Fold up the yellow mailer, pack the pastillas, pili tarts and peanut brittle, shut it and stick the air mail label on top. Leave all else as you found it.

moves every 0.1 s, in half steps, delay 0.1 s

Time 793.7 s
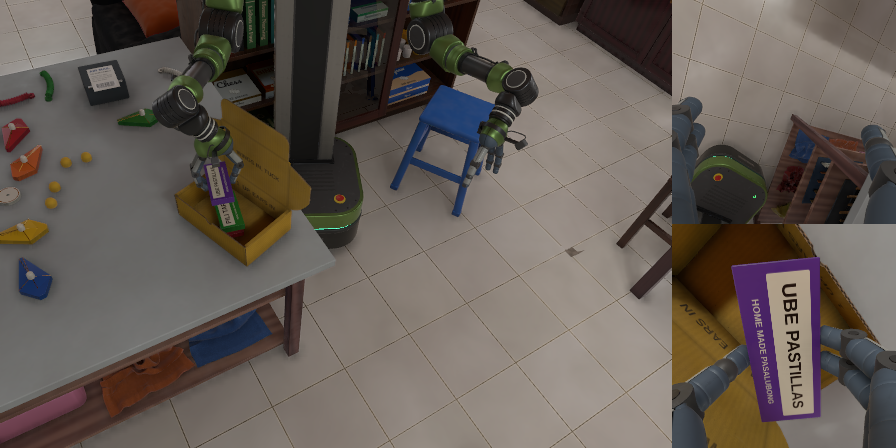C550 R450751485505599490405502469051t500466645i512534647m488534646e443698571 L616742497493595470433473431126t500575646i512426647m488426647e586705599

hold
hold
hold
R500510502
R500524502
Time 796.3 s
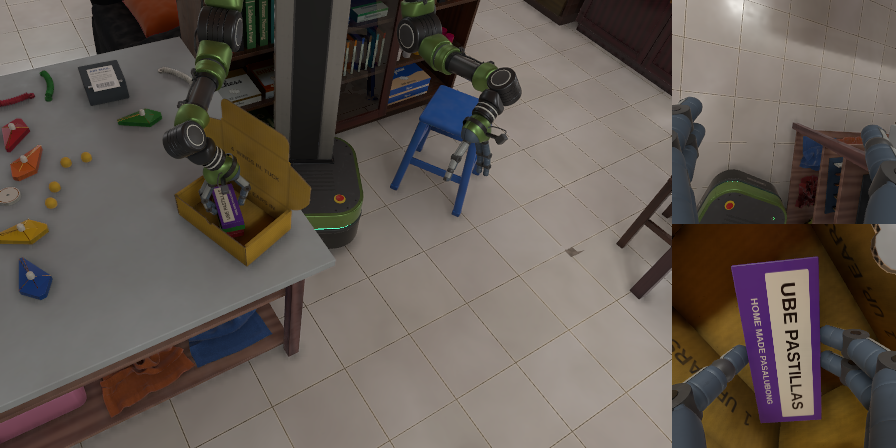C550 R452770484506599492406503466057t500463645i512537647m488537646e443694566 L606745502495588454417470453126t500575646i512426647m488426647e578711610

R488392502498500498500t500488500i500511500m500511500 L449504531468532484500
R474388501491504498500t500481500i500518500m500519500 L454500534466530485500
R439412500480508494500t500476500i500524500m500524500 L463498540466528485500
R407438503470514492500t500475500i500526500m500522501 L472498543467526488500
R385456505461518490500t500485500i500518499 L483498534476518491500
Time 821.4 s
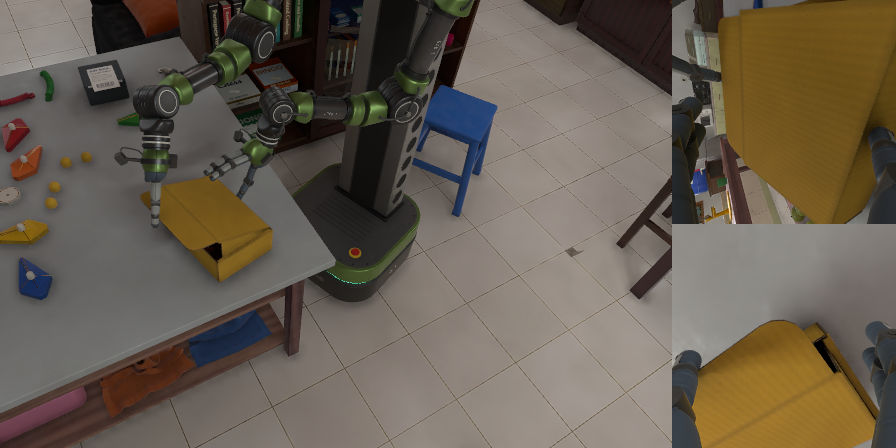C550 R414748466484598492476504597126t500421644i512573647m488573646e463696562 L453750482436546438534589532126t500581643i512426647m488426647e562722542

R535536530528492476500 L500498498t500488506
R542538536533492471500t500512505 Lt500486507
R548536543536490468500t500512505 Lt500482508
R548532545536492466500t500512505 L494496493t500479509
R536518533525492474500 Lt500481507
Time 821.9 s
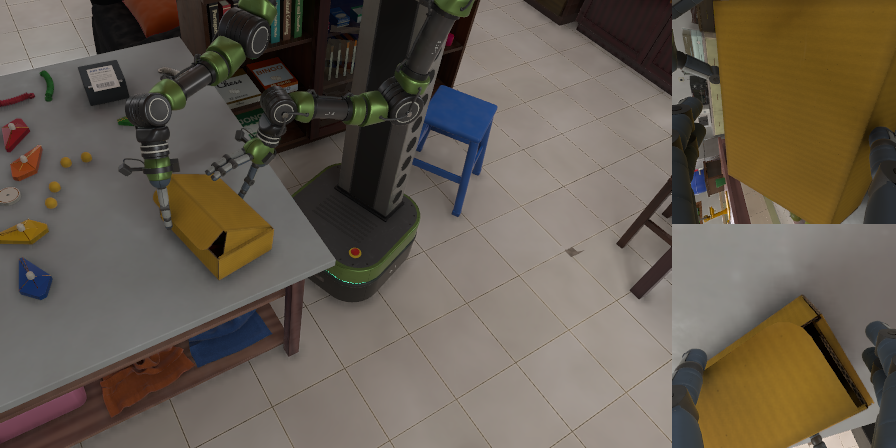C550 R420754471501600508475492597126t500427646i512573647m488573646e460691558 L454751482436546438533589532126t500578645i512426647m488426647e563723542

L500496500t500486504
Rt500502501
Rt500501500 Lt500494502
R505498505502498500500t500499500 Lt500498501
Rt500498499 Lt500499500
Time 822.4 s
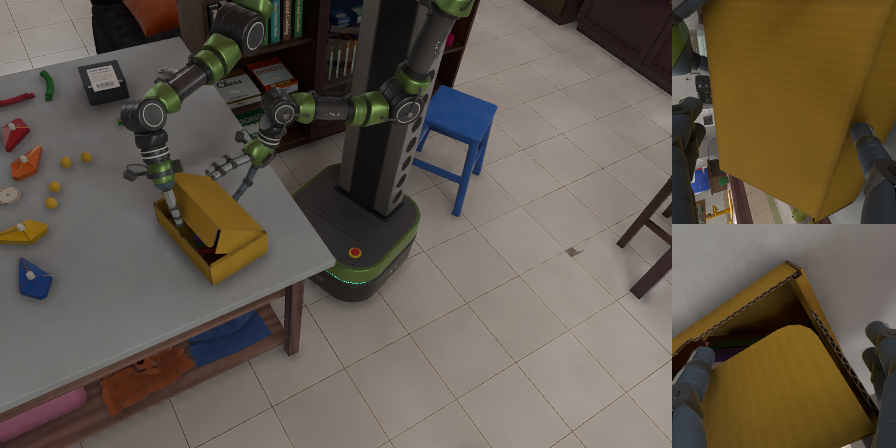C550 R423756474510598517472487595125t500431648i512573647m488574646e458686555 L454751482435544438532590530124t500567649i512426647m488426647e564723543

Rt500497499 L498498498500500500500t500501500
R503498505502500500500t500497499 L493506493509502492500t500502499
R502496508502502500500t500497499 L487514488517504482500t500503499
R502496508502504500500t500498499 L482522483525504472500t500503499
R500498508502504498500t500499499 L480524482528504470500t500503499
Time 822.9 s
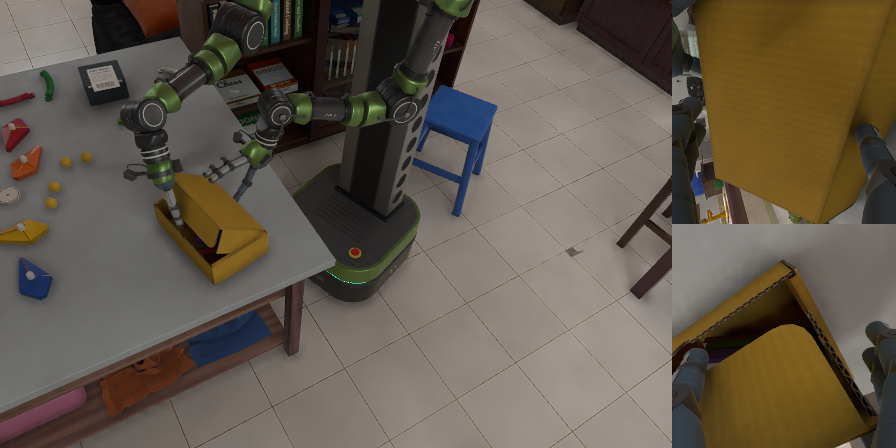C550 R423755474510598517473486595126t500426646i512573647m488574646e457686555 L452752481437550440536587534126t500571647i512426647m488426647e561722542

R500498508504504497500 L480522484530504469500t500503499
R499496506505502495500 L483520485528504470500t500502499
R499494504507502493500 L487518486525502472500t500501499
R498494500507500493500 L488516490521502475500
R498492498 L490520490520500478500
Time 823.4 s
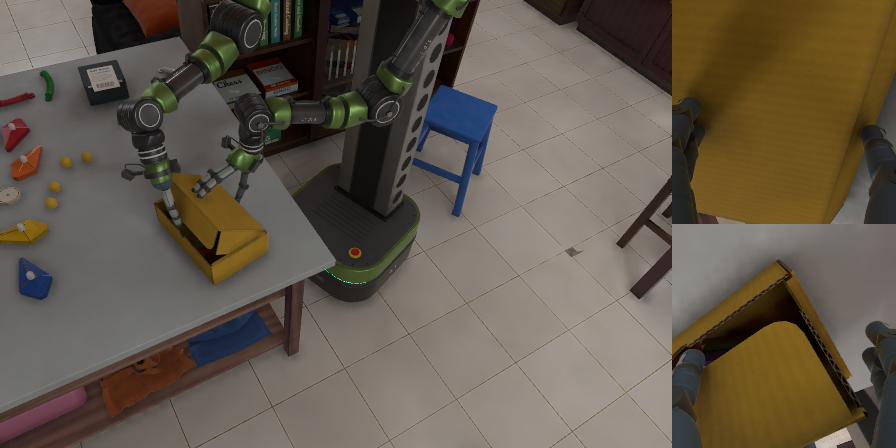C550 R422755475513597520475484595126t500424645i512573647m488574646e456684554 L449757478448571453553571547126t500575645i512425647m488426647e548717534

R495494497t500502501 L490520492518500480500
R495496497500500498500 L492520491516500480500m500501500
R495498497498500500500 L493518493515500483500i500501500
Rt500503501 L495514495512500487500
hold
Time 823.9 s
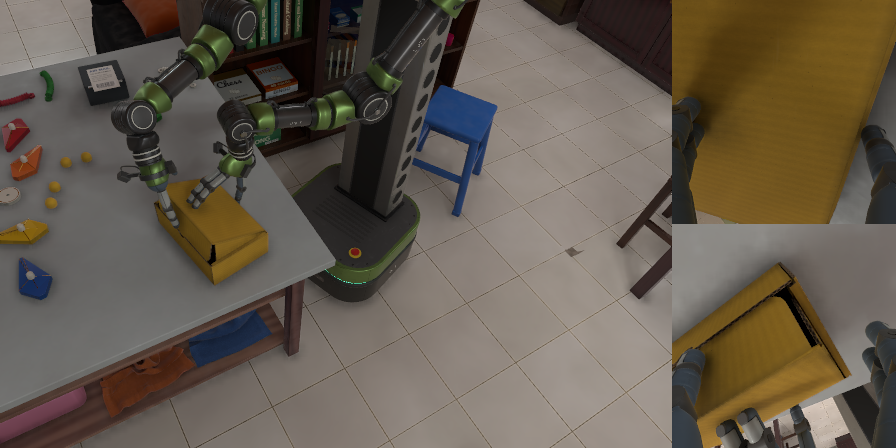C550 R421755474515597521475483595126t500424645i512573647m488574646e453677550 L447761476457581461561558554126t500575645i512425646m488425646e539711528

Rt500502501 Li500502501
Lm500502501
Li500503501
hold
L502500502m500503501
Rt500500501 Li500503501
R498494500498500502500 L502502502502500498500
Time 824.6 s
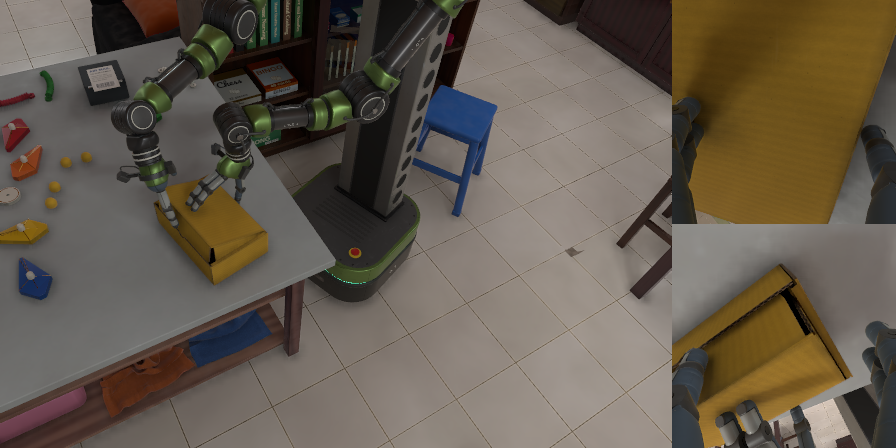C550 R421755474515597521475484595126t500426646i512573647m488574646e453676550 L447761476459583463562556556126t500575645i512425646m488425646e537709527

R489488494495500505500 L502506500503500495500
R476478493493500506500t500500499 L500512498507500493500
R465468501495498505500 L500516498508500490500
R459460517t500499499 L498520498508500490500i500503502m500503502
R454454536497498505500 L498522498509500492500
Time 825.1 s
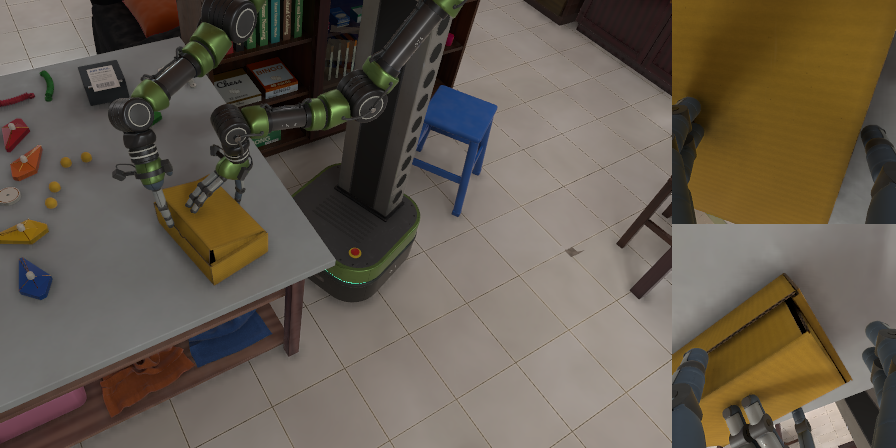C550 R417752473512598518475485596126t500426646i512573647m488574646e451675550 L447763476461585465563552557126t500575645i512425646m488425646e534707525

R454450552495500507500 L498522498507500493500i500504502m500504502
R455450569494500509500 L500522498507500493500
R455452577492500510500 L500522498
R458454582490500512500 L500522500505500495500
R462458583489500515500 L502524500m500503501
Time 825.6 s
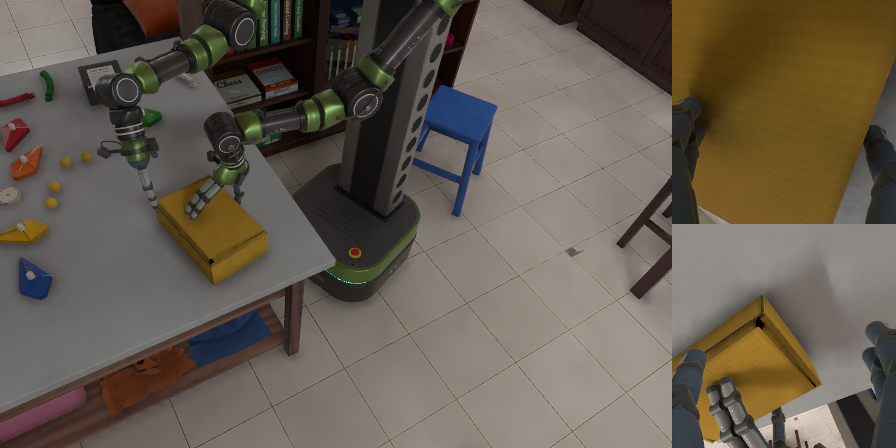C550 R408745481508599515475488596126t500425646i512573647m488574646e452687559 L446767475465588468565547559126t500575645i512426647m488426647e531705523

R467460587487500517500 L502524500504500497500
R477466574489500515500 L502520500
R486478552
R495488526 Lm500503500
hold
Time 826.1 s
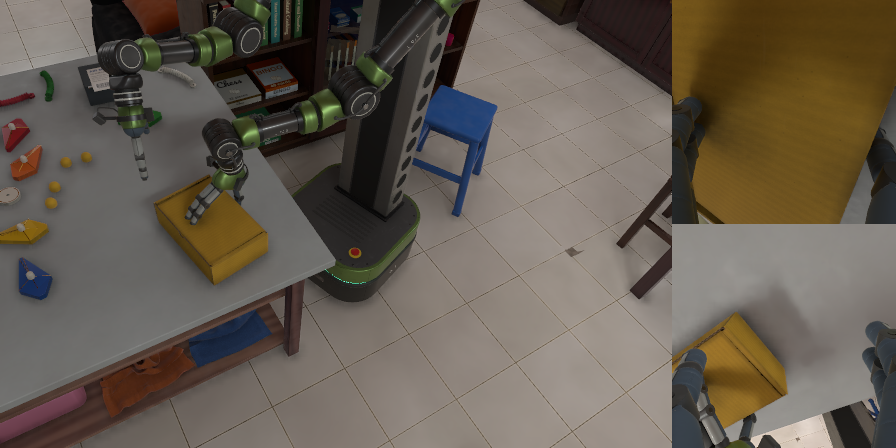C550 R402737496499600506476493597126t500425646i512573647m488574646e455700572 L446771475466589469566546559126t500575645i512426647m488426647e530703522

Li500504501
hold
Lm500504502
R487510517505500505500t500509500i500491500m500491500 L505490503
R465530546515498515500t500512500i500488500m500487500 L505466503
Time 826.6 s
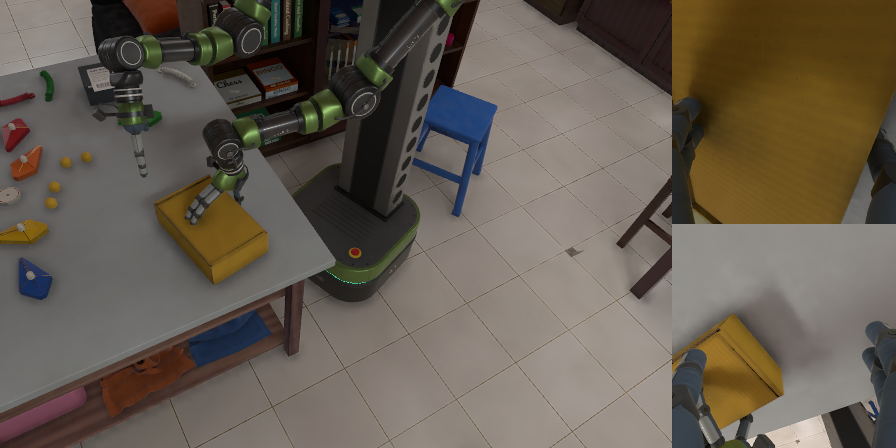C550 R401737497498600507476493597126t500425646i512573647m488573646e455700573 L446771475466589469566546559126t500575645i512425646m488425646e530703522

R441548578526496525500t500511500i500489500m500488500 L507438503m500504502
R427556599535494530500t500510500i500489500m500489500 L511410504498498502500i500502501m500502501
R421554612539492533500t500511500i500489500m500488500 L508396488494496509500i500498499m500498499
R420548617541492532500t500510500i500489500m500488500 L494394460490492519500m500497499
R418538619542492534500t500510500i500489500m500488500 L480398431487490525500
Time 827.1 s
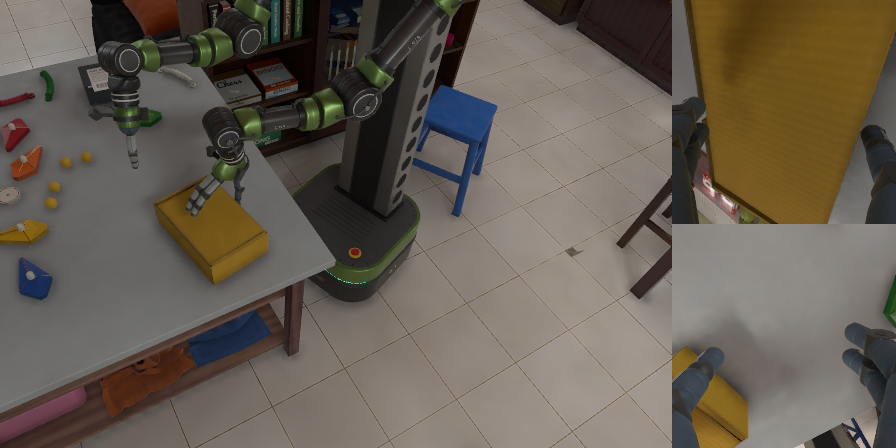C550 R390745510485596522476475594096t500442646i512555647m488555647e454702576 L447760475465588469565547560126t500575645i512428647m488429647e532705523

R418526617543490532500t500510500i500489500m500488500 L473402410483488528500
R418512617543490532500t500510500i500489500m500488500 L477406399483486528500i500499500
R420498615545490530500t500511500i500488500m500488500 L486408393481484528500
R423488614545490530500t500511500i500488500m500488500 L504412389483482526500
R429482613546488527500t500512500i500488500m500489500 L519418384484482522500
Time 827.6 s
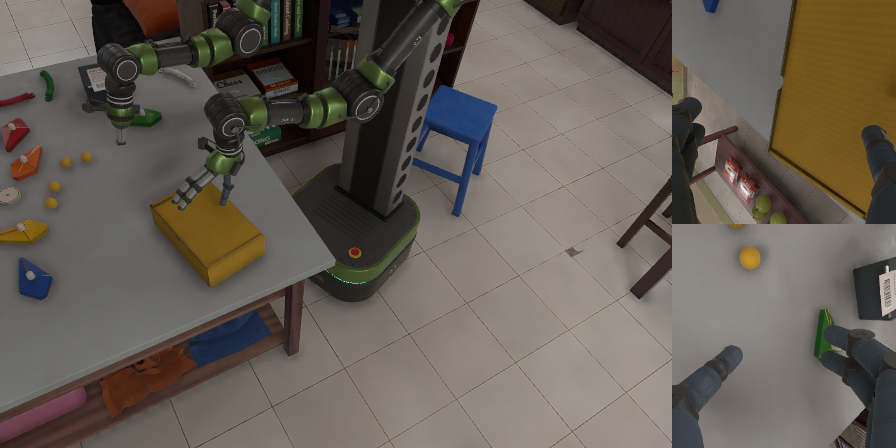C550 R374750532464582545479446581062t500458646i512539647m488536647e454704580 L443742459454578457552562559126t500575645i512426646m488426647e532703518

R440484613550488522500t500512500i500495500m500495500 L538428380486480519500
R450490613551488518500t500506500i500494500m500495500 L553440379487478517500
R460500612552488514500t500502499i500498499m500499499 L569458381489476515500
R474506612553488509500t500507498i500493499m500493499 L585474386490476512500
R491516612554488503500t500502500i500499500m500499500 L599492396490476510500
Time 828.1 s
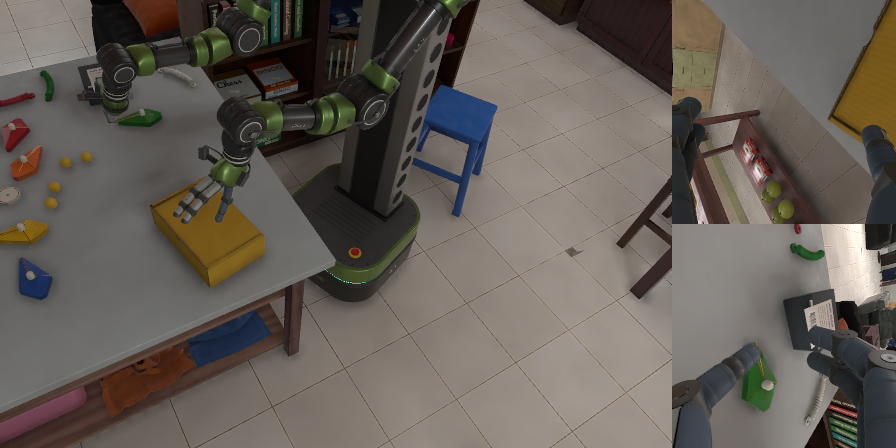C550 R360748556448556565483419556038t500472646i512527646m488526646e454707585 L450728434452567443533574559126t500575645i512426646m488426647e536701509

R509530614553488499500t500507498i500496499m500496499 L612510409492476510500
R518532596544490497500t500499500i500501500m500502500 L621526426491476508500
R517524564530494498500 L627536443493476507500
Rt500497501i500501501m500502501 L630548459495478505500
L633556472496478503500
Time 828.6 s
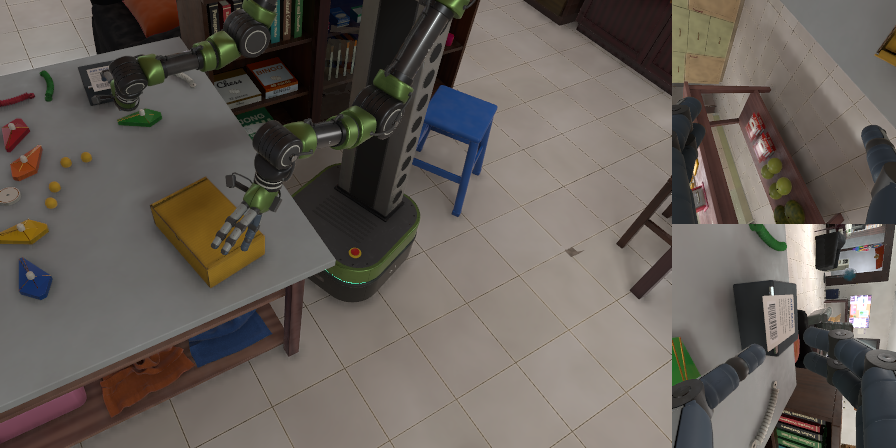C550 R361752574444536574480407530032t500475645i512525646m488524646e458711590 L469730419457561434521578559126t500575645i512426646m488426647e545706508

R503500504502500500500 L634560485496480503500
L634564497498480500500
L632564507498480500500
L631566514500480500500
L631566520502480498500
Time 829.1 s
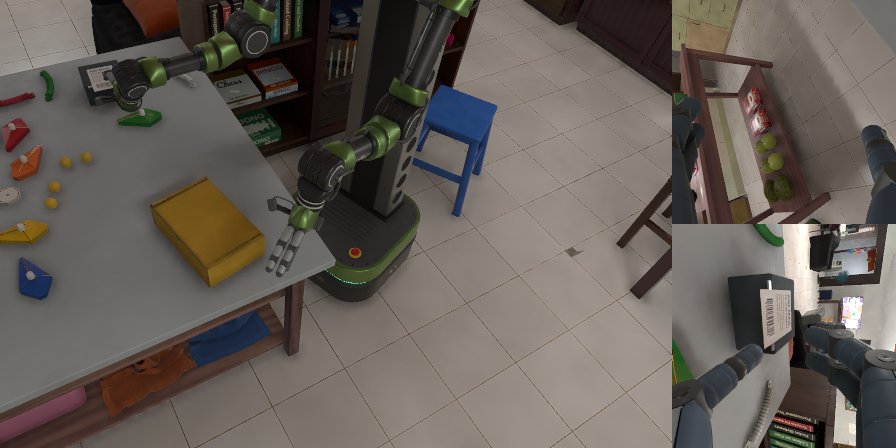C550 R361753575444534575480406527034t500474645i512525647m488525647e458711590 L494741416465560428512579560126t500575645i512426646m488426647e559715515

L631566522502482498500
L630562524502482498500
L630560526502482498500
L607546525502484498500
L573530518502490498500
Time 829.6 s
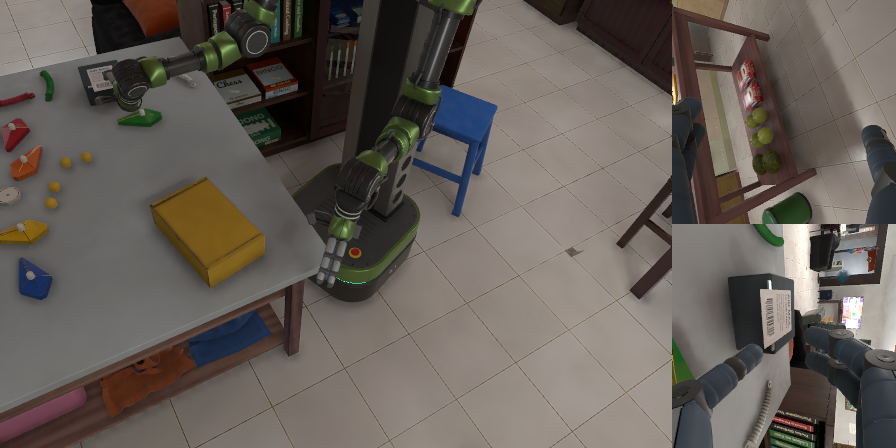C550 R361753575444534575480406527034t500474645i512525647m488525647e458711590 L519754419475561425505579561126t500575645i512426646m488426647e571721527

hold
hold
hold
hold
hold
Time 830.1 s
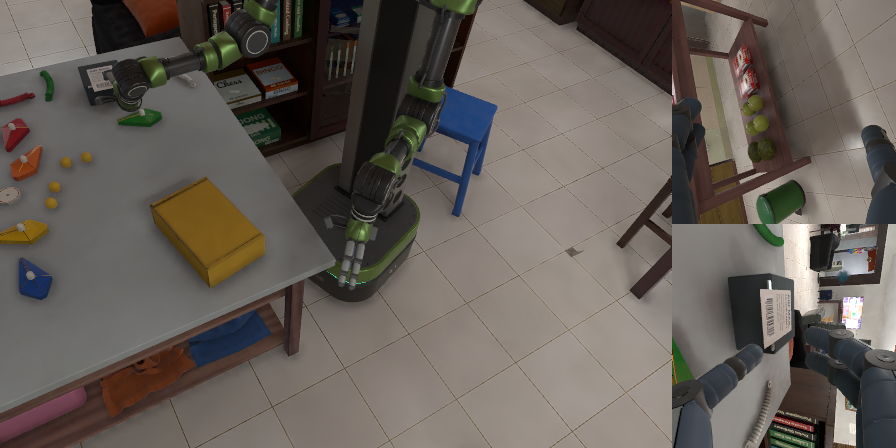C550 R361753575444534575480406527034t500474645i512525647m488525647e458711590 L528758421479561424504578562126t500575645i512426646m488426647e575723531

R493524514t500505500i500495500m500495500
R483550526
R475568536t500501500i500498500m500499500
R470568541t500504499i500496499m500496499
R468552543t500500501i500499500m500499500
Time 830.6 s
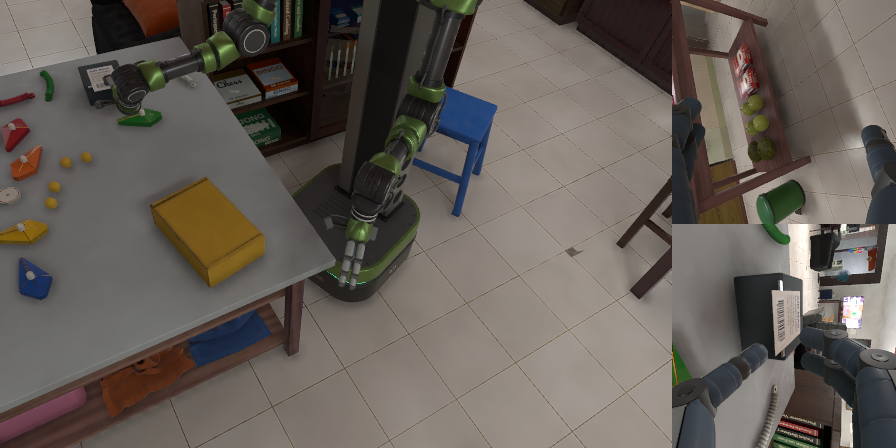C550 R359760578444534575480406527027t500477645i512521647m488522647e457711591 L528758421479561424504578562126t500575645i512426646m488426647e575723531

R469532547t500504499i500496499m500497499
R469516547t500500501i500501500m500500501
R470506545i500501500
R478504533t500499500m500501500
hold
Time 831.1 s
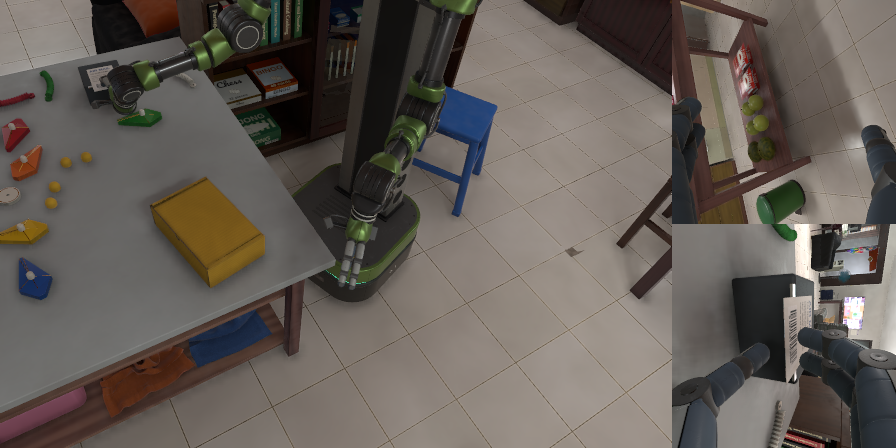C550 R352765587444534575480406527024t500479646i512520646m488520647e453709593 L528758421479561424504578562126t500575645i512426646m488426647e575723531

R496500509
Rt500504500i500496500m500496500
hold
Rt500504500i500495500m500495500
Rt500505500i500495500m500495500
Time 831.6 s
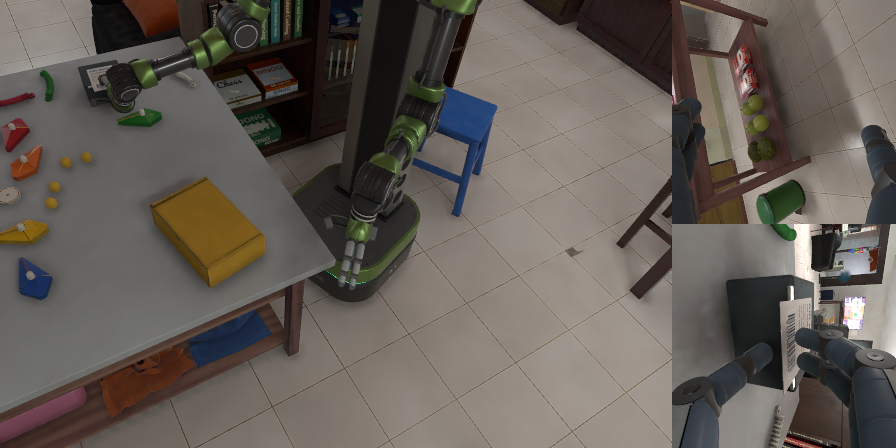C550 R351766588444534575480406528017t500482645i512517646m488517647e452709593 L528758421479561424504578562126t500575645i512426646m488426647e575723531

Rt500505500i500495500m500495500
Rt500505500i500495500m500495500
Rt500505500i500495500m500495500
Rt500505500i500495500m500495500
Rt500505500i500495500m500495500
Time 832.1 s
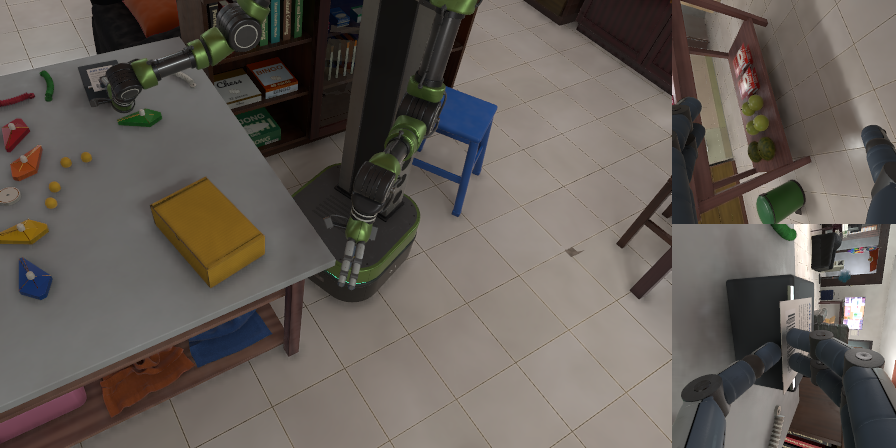C550 R351766588444534575480406528003t500490645i512510647m488510647e452709593 L528758421479561424504578562126t500575645i512426646m488426647e575723531

Rt500501500i500499500m500499500
Rt500503498i500497498m500497498
Rt500506496i500494497m500494497
Rt500509495i500492496m500492496
Rt500508496
Ri500492497m500492497
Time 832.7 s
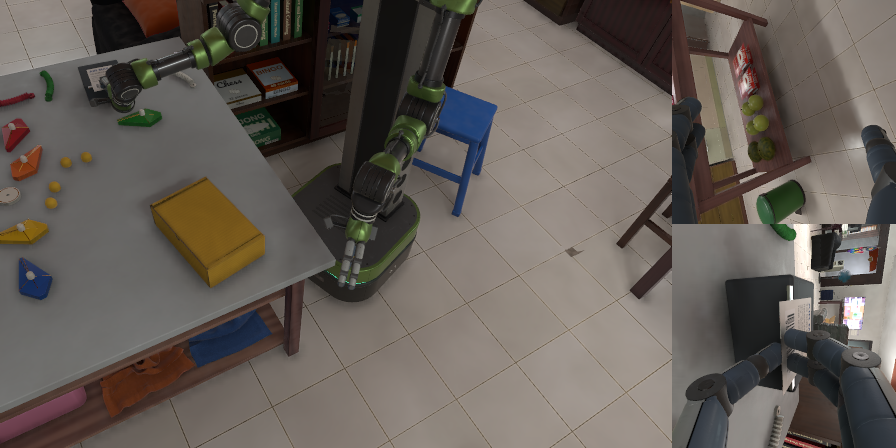C550 R351766588444534575480406527000t500493644i512508646m488508646e452709593 L528758421479561424504578562126t500575645i512426646m488426647e575723531

hold
hold
R501484504
R498470509
R497456513
R493448518
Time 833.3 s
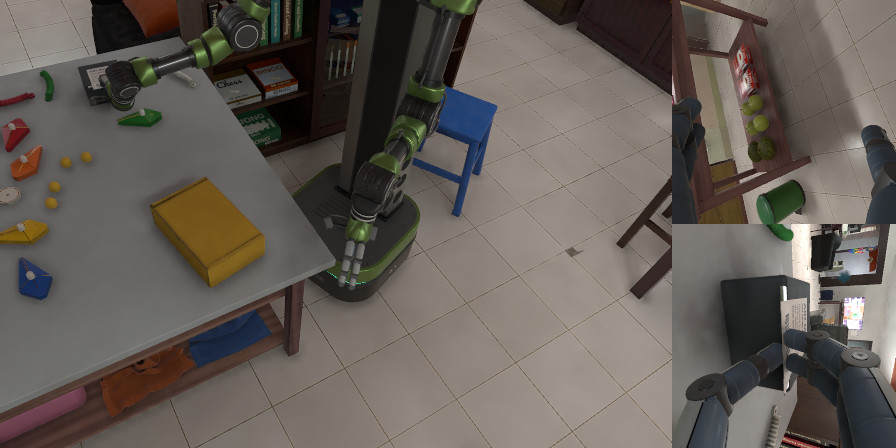C550 R351763589444534575480406528000t500494644i512508646m488507646e452710594 L528758421479561424504578562126t500575645i512426646m488426647e575723531

R490440522 L500500502
R489432527
R490428529
R489424527
R495410513
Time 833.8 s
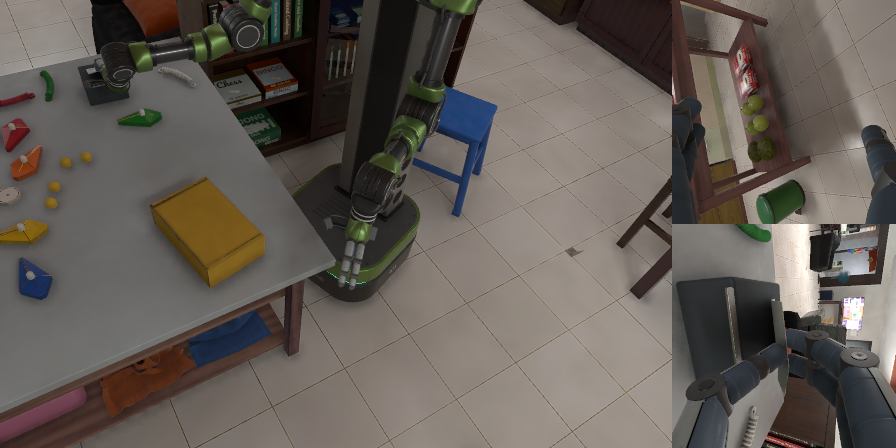C550 R349752593444535575479406528000t500494643i512507646m488506646e453711596 L528758421479561424504578562126t500575645i512426646m488426647e575723531

R501398496
R510400459498500502500
R518414427498498502500
R527438394496498503500
R536462378496496503500
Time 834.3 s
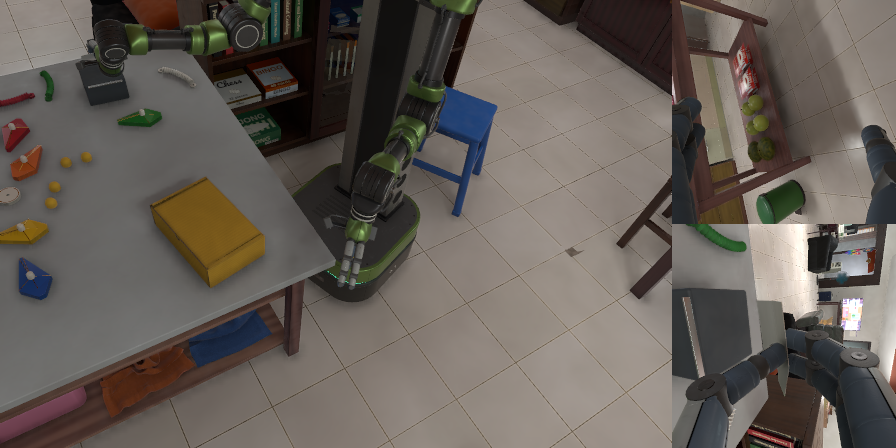C550 R350734586443535574480406529000t500494643i512507646m488506646e452709593 L528758421479561424504578562126t500575645i512426646m488426647e575723531

R544486368496496501500t500506498i500492496
R557508370498496498500
R565516372497496496500
R574520374497496496500 L502498502
R578514376497496496500
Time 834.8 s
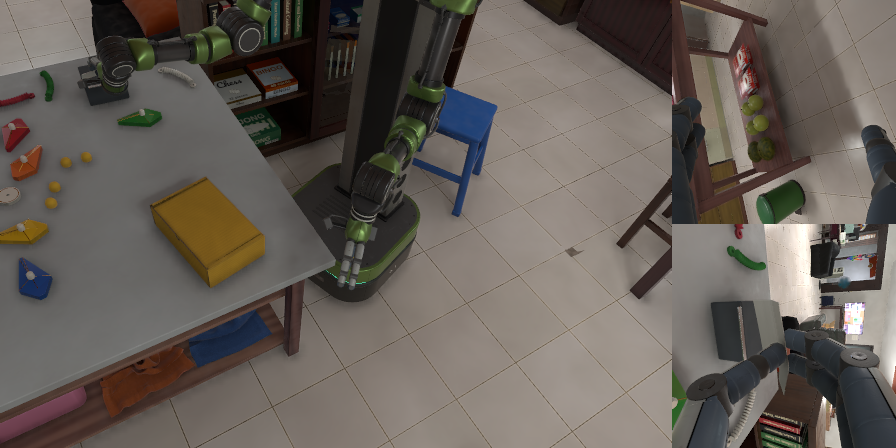C550 R360734561441537572479407530000t500494644i512507646m488507646e454706583 L528758421479561424504578562126t500575645i512426646m488426647e575723531

R581506377
R583494379500496498500
R578486386
R560484416500496500500
hold
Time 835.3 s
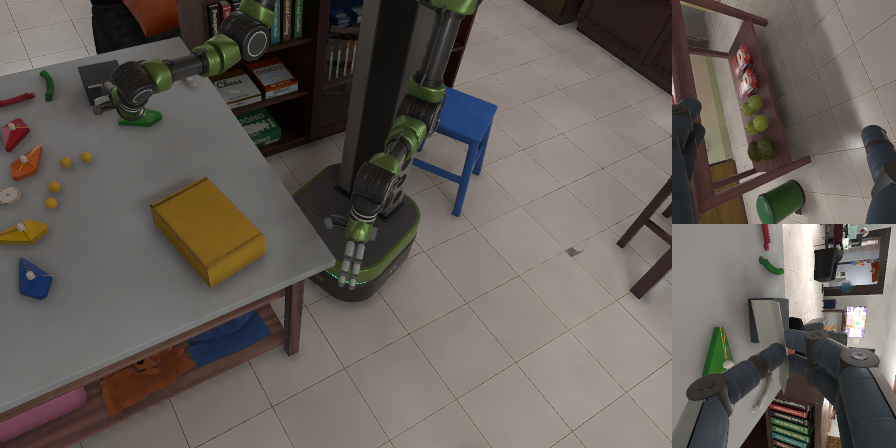C550 R374734540440537571477407529000t500494644i512507646m488507646e458703574 L528758421479561424504578562126t500575645i512426646m488426647e575723531

R517494482
hold
hold
hold
B501500501
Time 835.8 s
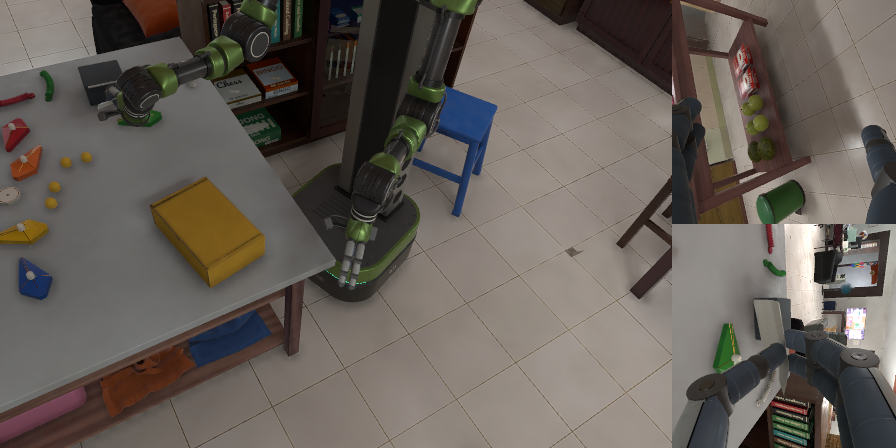C550 R377733536439537570477407529000t500494644i512507646m488507646e459701571 L528758421479561424504578562126t500575645i512426646m488426647e575723531

B508505509
B520513522
B531521535
B537524541
B535523539
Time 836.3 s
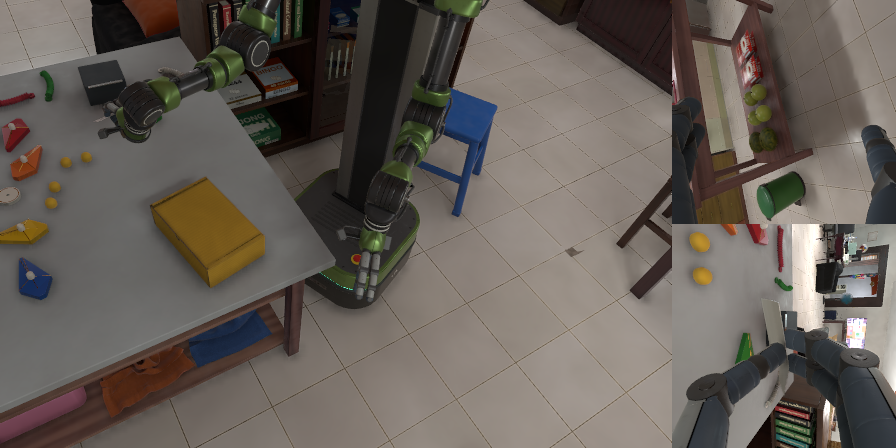C550 R380733514435538566475407528000t500494644i512507646m488507646e460701557 L539757410484561422499579562126t500575645i512426646m488426647e577723524

B526517529
B512508514
hold
hold
hold
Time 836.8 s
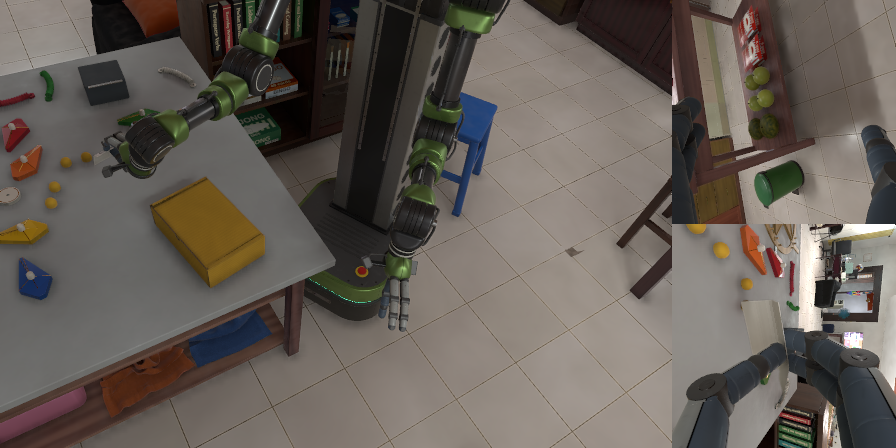C550 R386733492430538561473407526000t500494644i512507646m488507646e463702538 L552757400489561422495578562126t500575645i512426646m488426647e583723514

Rt500505498m500493496
hold
hold
hold
hold
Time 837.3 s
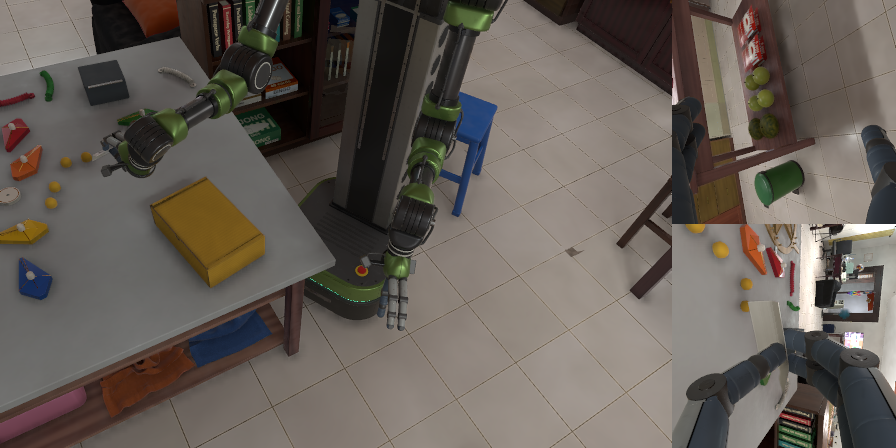C550 R386734491430537561473407526000t500494644i512507646m488507646e463701537 L552758398489562422495578562126t500575645i512426646m488426647e583723514

hold
hold
hold
hold
hold
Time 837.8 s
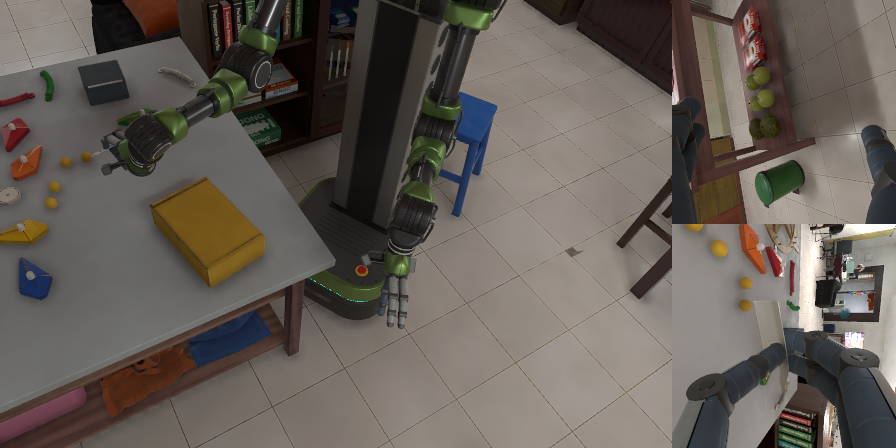C550 R386733491430537561473407526000t500494644i512507646m488507646e463701537 L552758399489561422495578562126t500575645i512426646m488426647e583723514

R536500478500502500500
R572500454
R606494431502502502500
R621486424506502507500
R625474425509500514500
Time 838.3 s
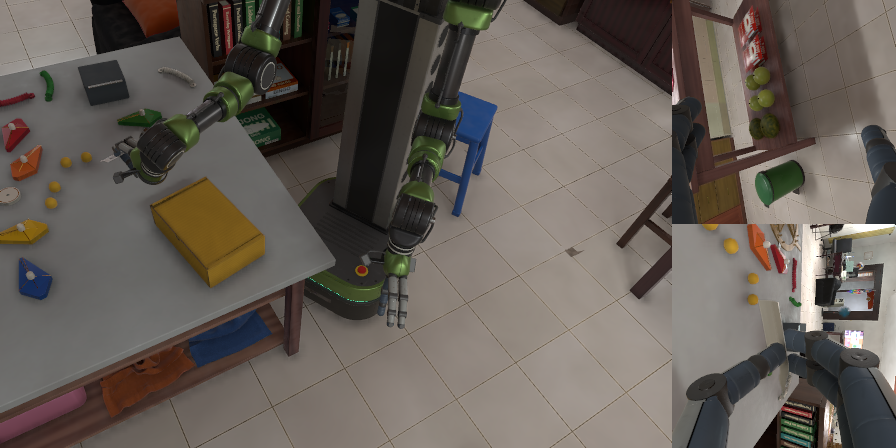C550 R398733483430536562474407525000t500494644i512507646m488507646e468699532 L552758399489561422495578562126t500575645i512426646m488426647e583723514

R628468429512498520500
R629472432510496518500
R629480434505494515500
R633496440501492504500
R634510446497492496500
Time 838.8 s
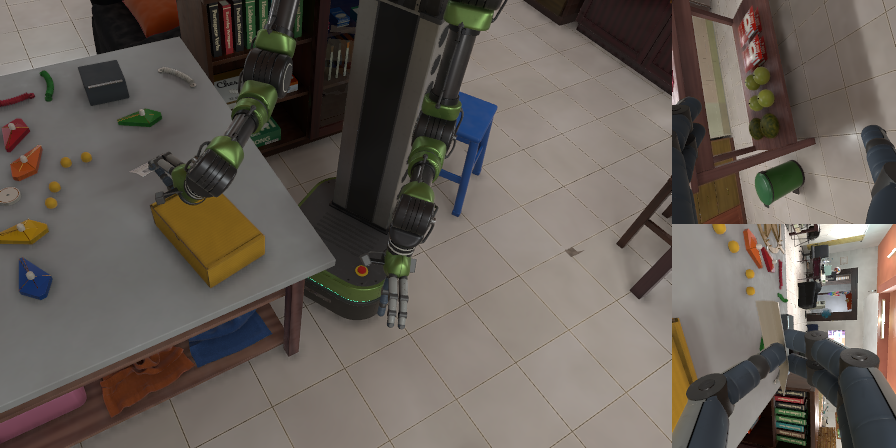C550 R420729471426526562483403520000t500494644i512507646m488507646e477695525 L552758399489561422495578562126t500575645i512426646m488426647e583723514

R635526462495492487500
R628534478494494481500
R594530493496496482500
hold
hold
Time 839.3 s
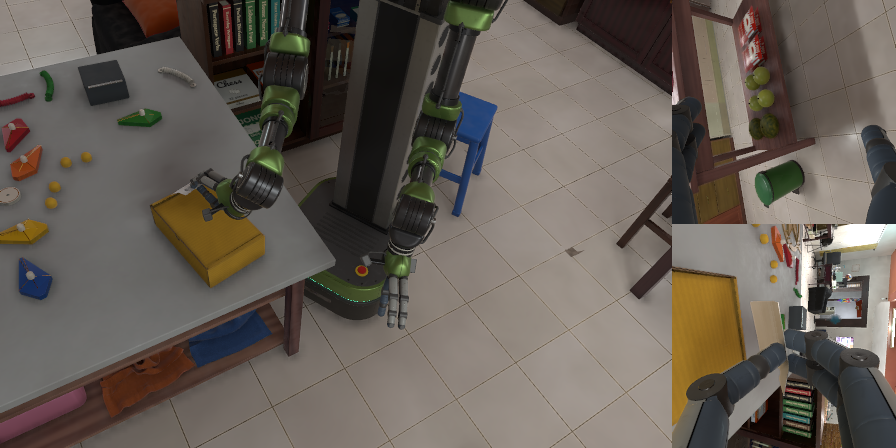C550 R443734464426533558475406521000t500494644i512507646m488507646e487694522 L552758399489561422495578562126t500575645i512426646m488426647e583723514

hold
hold
R500498502
R500502502
R501526496498500498500
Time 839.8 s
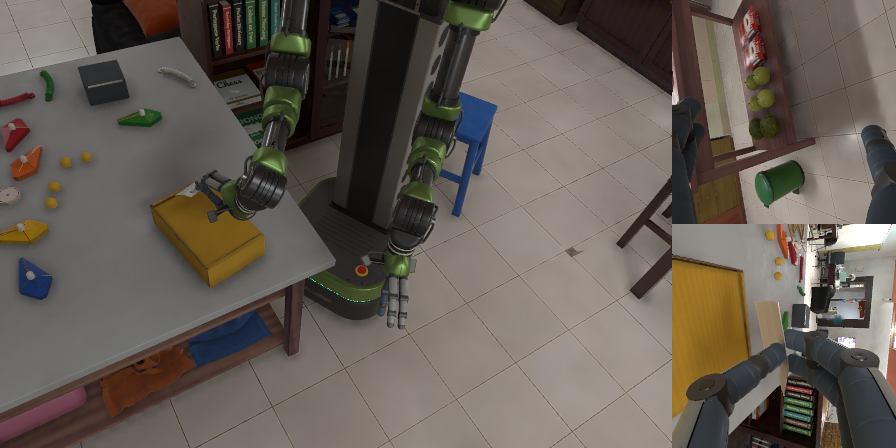C550 R445734464426534558473406521000t500494644i512507646m488507646e488694522 L552758399489561422495578562126t500575645i512426646m488426647e583723514

R504554489495500495500
R507568484489500488500
R511566483486500482500
R515558483481500477500
R517550484478500472500
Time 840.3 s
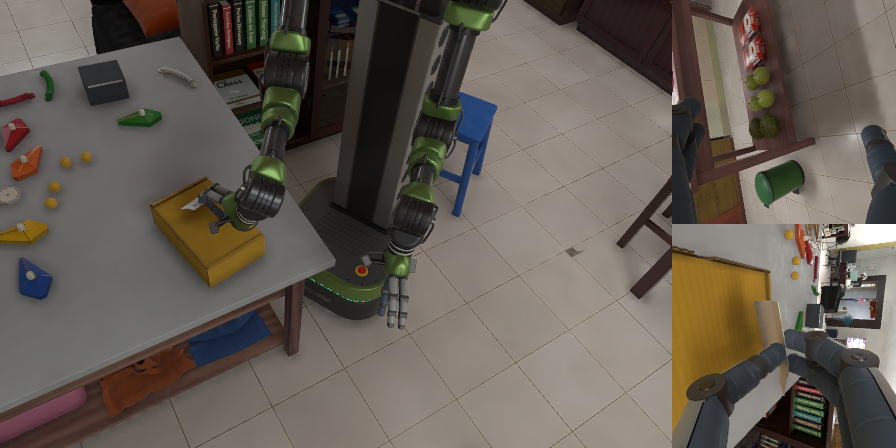C550 R446744461428541557468409525000t500494644i512507646m488507646e488692520 L552758399489561422495578562126t500575645i512426646m488426647e583723514

R517546484475500468500
R518542486473500467500
R516542487470500465500
R512538489470500463500t500503499i500494497m500494497
R505530497470500461500t500501500i500498499m500498499
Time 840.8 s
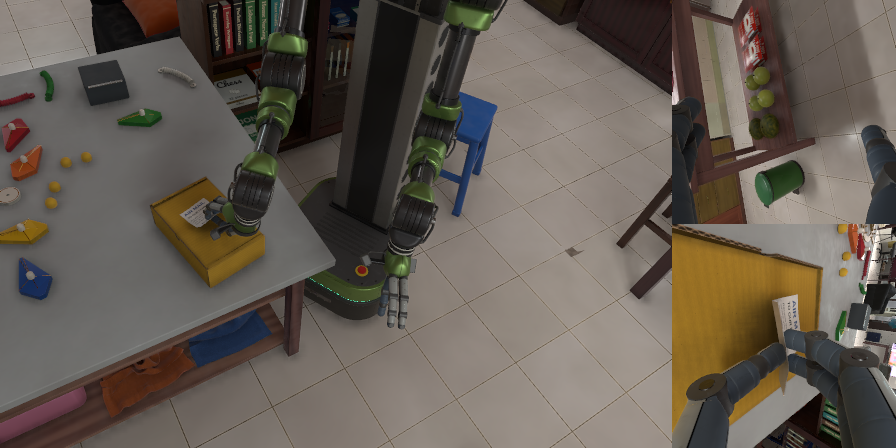C550 R450754458439563548451422539000t500494644i512507646m488507646e486695523 L552758399489561422495578562126t500575645i512426646m488426647e583723514

R500520502467500460500t500499500i500501500m500501500
R495514505467500458500t500498500i500502500m500502500
R491510508465500458500t500497500i500504500m500503500
R489508508467500458500t500495500i500505500m500505500
R492506510467500458500t500487501i500510501m500510501
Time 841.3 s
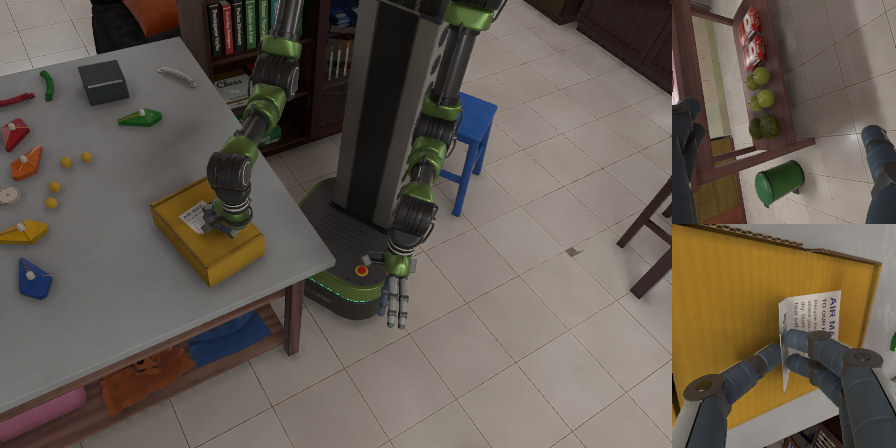C550 R450758457459585532433448553001t500491644i512510646m488509646e481703532 L552758399489561422495578562126t500575645i512426646m488426647e583723514

R490504510467500458500t500486501
R490502510465500458500t500487501i500507500m500507500
R489500508465500458500t500491501
R492500510467500458500i500502500m500502500
R492500510467500458500
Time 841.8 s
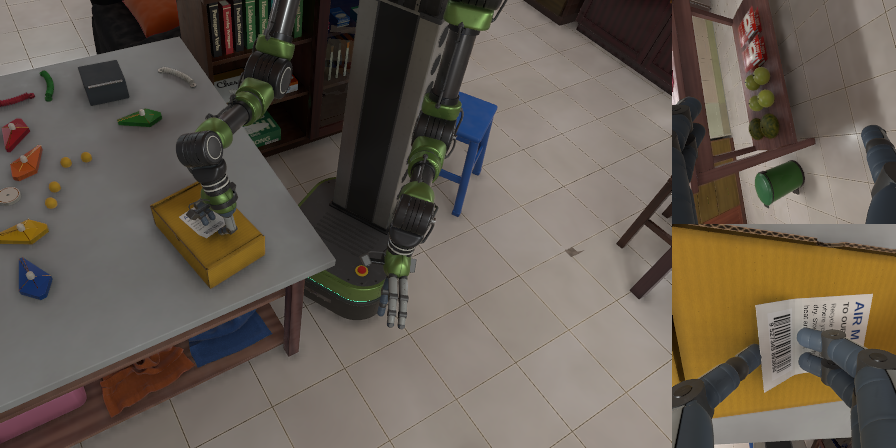C550 R449760458488599510422484561028t500474645i512520646m488520646e475710544 L552758399489561422495578562126t500575645i512426646m488426647e583723514

R491500508467500460500t500499500
R493506507475500468500t500501500
R495512505483500479500t500497500i500505500m500505500
R500512502t500498500
R505508497495500495500t500496500i500506500m500507500
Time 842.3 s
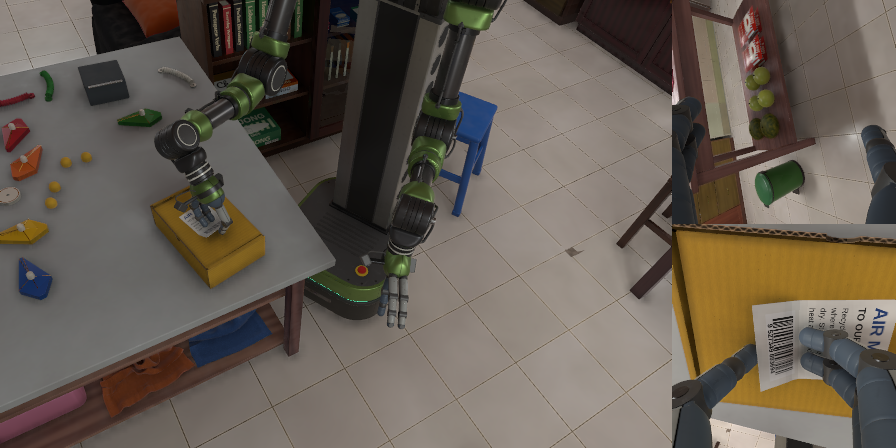C550 R448760458507600495422509562032t500472646i512522646m488521646e471712549 L552758399489561422495578562126t500575645i512426646m488426647e583723514

R509506494t500494500i500508501m500509501
R513504493500500498500t500493500i500509501m500511502
R515504493500500498500t500488500i500515501m500516502
R513504495t500494500i500515501m500517502
R510506498t500499500i500513501m500515502
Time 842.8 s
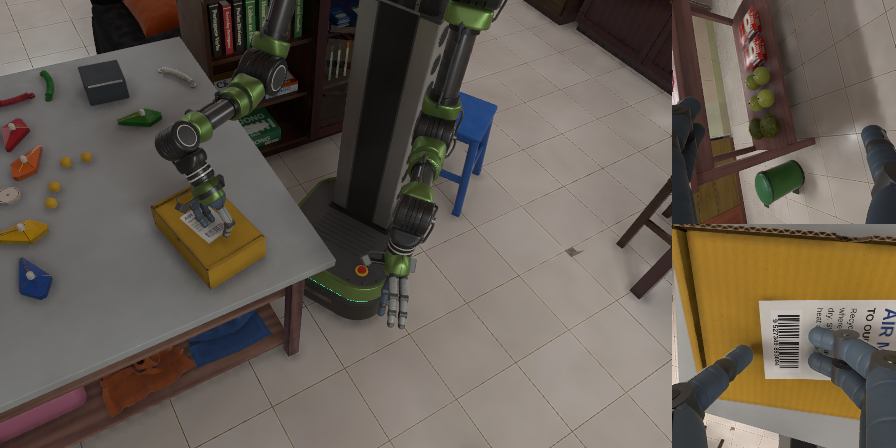C550 R450760457508599493422511561048t500464645i512530646m488529645e471712548 L552758399489561422495578562126t500575645i512426646m488426647e583723514

Rt500502500m500513501
Rt500502500i500507500m500512501
hold
Rt500501500i500504501m500510502
Rm500509502
R499506504i500501501
R499496504i500500501m500508502
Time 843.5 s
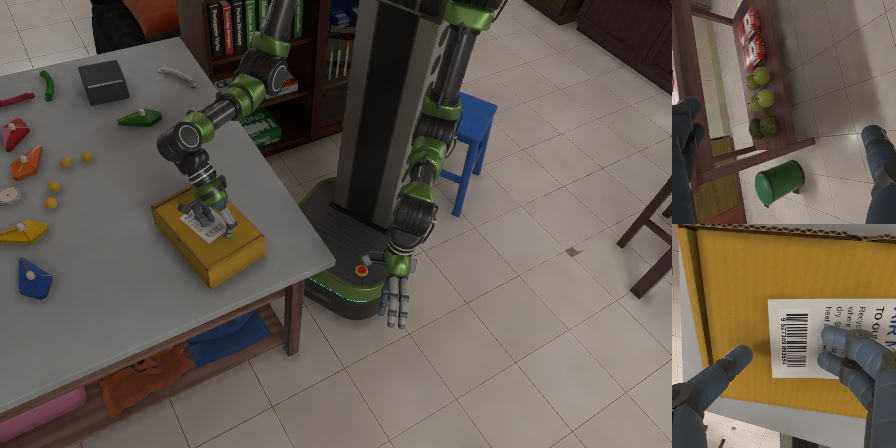C550 R451760456508599493422511562054t500465645i512538646m488535646e472712548 L552758399489561422495578562126t500575645i512426646m488426647e583723514

R495484507i500499501
R478486523503498505500
R457492538508498511500i500496500m500502501
R441502551511498514500m500494499
R436508554513498516500i500497499m500492499
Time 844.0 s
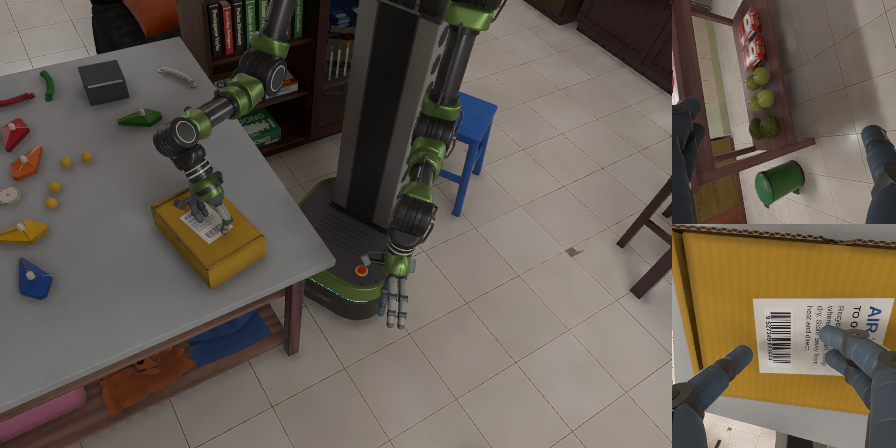C550 R447758459506600495421507561057t500465645i512536647m488542648e471712549 L551758399489561422495578562126t500575645i512426646m488426647e583723514

R450518543511498512500m500493499
R471524526
R486524513
hold
R499506504
